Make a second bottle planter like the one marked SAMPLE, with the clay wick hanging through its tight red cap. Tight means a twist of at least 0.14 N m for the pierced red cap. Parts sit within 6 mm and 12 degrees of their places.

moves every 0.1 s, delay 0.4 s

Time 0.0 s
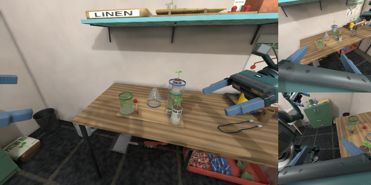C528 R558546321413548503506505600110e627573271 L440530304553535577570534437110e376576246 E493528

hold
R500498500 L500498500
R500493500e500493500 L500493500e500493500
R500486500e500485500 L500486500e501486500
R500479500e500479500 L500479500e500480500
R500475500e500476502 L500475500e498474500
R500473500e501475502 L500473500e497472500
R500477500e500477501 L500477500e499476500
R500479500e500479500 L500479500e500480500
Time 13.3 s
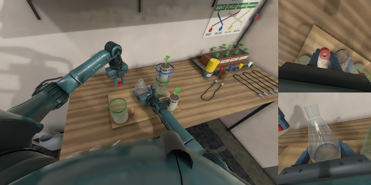C548 R503634376453526585588500548082e559607263 L476614370500600500573500569033e426575317 E514548

R500500500500500500497
L500500500500500500500
R500500500500500500508
R500500500500500500504 L500500500
L507494501500493500500e504493504
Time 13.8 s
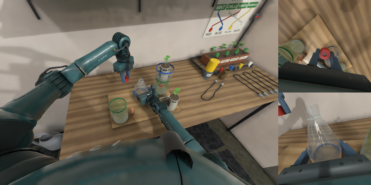C548 R503634376453526585588500548088e559607263 L483608371500600500554500584033e430570321 E514548

L517487502500484500500e510484509
L530482504500472500500e522480512
R500500500500500500508 L541481505500461500500e537484512
L542487504500461500500
L534496503500468500500
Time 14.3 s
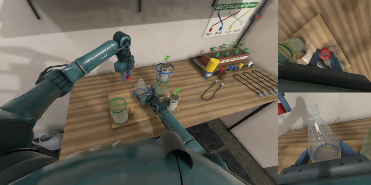C548 R503634376453526585588500548085e559607263 L487605371500600500544500590033e432566323 E514548

L520502503501480500500
L508502502
L501500501500498500500
hold
L500500500
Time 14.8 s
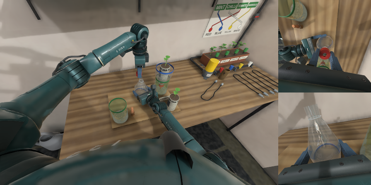C548 R503634376454526585588500548085e559607263 L504600373500600500487500599033e449562326 E514548

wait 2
L502509500
L504518501
L503519501
L501515501
L500511500
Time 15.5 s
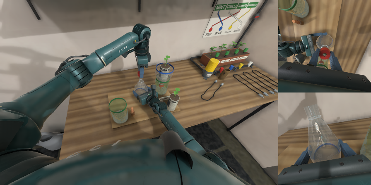C548 R503634376453526585588500548085e559607263 L505601374500600500485500599033e449562326 E514548

L500510500500502500500
L500506500500514500500
L500502500500528500500
L500502500500541500500
L500502500500549500500
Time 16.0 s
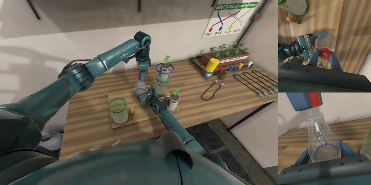C548 R503634376453526585588500548085e559607263 L506609374500600500486500599033e450565325 E514548

L499502500500553500500
L499502501500554500500
L499502501500553500500
L500503501500553500500
L500503501500553500500
